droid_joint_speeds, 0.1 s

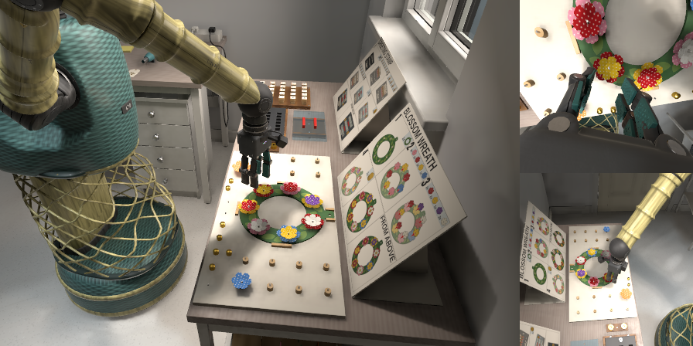R joints 141 25 27 114 -52 -48 70, 673 -170 72, 1 0 -100, -37 -93 0, 46. Torso joints 444. Camera 856 -939 694, -17 77 -61, 98 22 0

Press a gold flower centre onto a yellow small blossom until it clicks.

[0.14, -0.02, -0.02, 0.34, -0.09, 0.16, -0.04, 0.59, 0.000]
